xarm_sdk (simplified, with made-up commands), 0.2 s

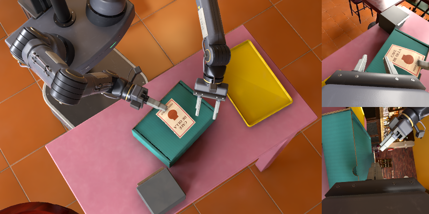R 529 -14 118, 94 32 -10, 10 1 99, 0. L 659 68 143, 36 -58 -73, -86 -51 -2, 50. Base. Camera 960 -419 1813, -24 22 -94, 72 69 -2
right.set_servo_cartesian([528.8, -14.1, 117.7, 95.8, -1.6, 108.8])
right.set_gripper_position(1)
left.set_servo_cartesian([659.3, 67.9, 143.2, -178.5, -42.7, -60.3])
left.set_gripper_position(386)
base.move(0.0, 0.0, 0.0)

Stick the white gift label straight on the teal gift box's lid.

right.set_servo_cartesian([528.9, -14.4, 103.0, 95.9, -1.6, 108.8])
right.set_gripper_position(0)
left.set_servo_cartesian([659.1, 67.9, 143.1, -178.5, -42.7, -60.3])
base.move(0.1, 0.0, 0.0)
